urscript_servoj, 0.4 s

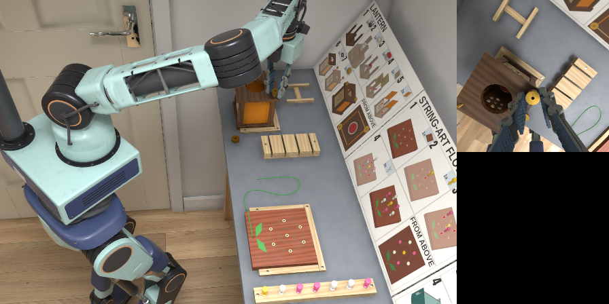R joints 58 65 76 91 -65 77 -165, 554 -142 156, 0 0 -100, 19 -98 0, 24. Torso joints 405. Base. Camera -308 -749 1061, 49 44 -75, 69 -72 3
servoj([1.0205, 1.1421, 1.3199, 1.5797, -1.1302, 1.3406, -2.8827])
rq_move(212)
set_torso([0.405])
set_base([0.000, 0.000, 0.0000])

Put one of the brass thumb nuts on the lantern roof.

servoj([1.0207, 1.1439, 1.3167, 1.5832, -1.1336, 1.3358, -2.8805])
rq_move(220)
set_base([0.000, 0.000, -0.0001])
